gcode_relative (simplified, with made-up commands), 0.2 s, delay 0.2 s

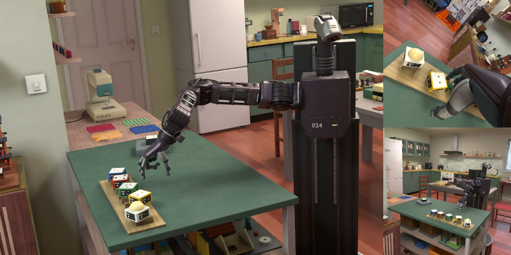R 481 -542 119, 0 1 -100, 39 -92 -1, 41, tips 15 0 104, 18 79 105, 5 28 69, -10 79 102, -17 32 45. Base. Camera 1832 -26 667, -93 -26 -27, -25 97 -8

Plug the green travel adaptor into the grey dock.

G91 G1 X-5.3 Y-33.3 Z-11.0 A0.1 B0.1 C-6.0 S41.0
